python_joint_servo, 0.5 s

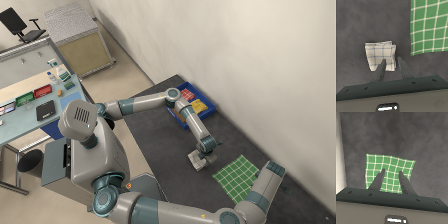R joints 98 38 -118 68 105 -71 -74, 734 -366 118, 0 0 -100, -98 -18 0, 49. L joints 85 0 -101 84 86 -82 97, 563 -98 69, -1 7 -100, 21 -98 -7, 43. Torso joints 751. Base. Camera 320 -497 1150, 12 63 -77, 93 -35 -13
right.servo_j([1.714, 0.655, -2.067, 1.186, 1.837, -1.236, -1.293])
right.gripper.move(0.049)
left.servo_j([1.480, 0.008, -1.769, 1.467, 1.498, -1.431, 1.688])
left.gripper.move(0.043)
torso.move(0.751)
base.move(0.000, 0.000, 0.000)

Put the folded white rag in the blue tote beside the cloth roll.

left.servo_j([1.431, 0.015, -1.798, 1.454, 1.453, -1.398, 1.645])
